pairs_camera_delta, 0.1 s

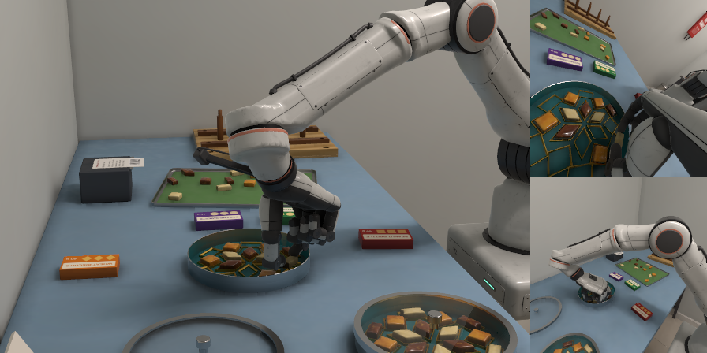R 41 149 1213, -1 96 29, 54 -24 80, 15, tips 25 40 155, 25 89 157, 9 63 92, -15 59 82, -31 59 74. Base. Camera 526, 0 -96 -30

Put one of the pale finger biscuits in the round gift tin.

position x=-1 y=+3 z=+2 rotation rx=+0.0 ry=+0.4 rz=+0.1 grip=+2 thumb thumb_x=+0 thumb_y=-2 thumb_z=+0 index index_x=+0 index_y=+1 index_z=+0 middle middle_x=+0 middle_y=+0 middle_z=+0 ring ring_x=+0 ring_y=+0 ring_z=+0 little little_x=+1 little_y=+0 little_z=+0 | base forward=+0 left=+0 turn_left=+0.0
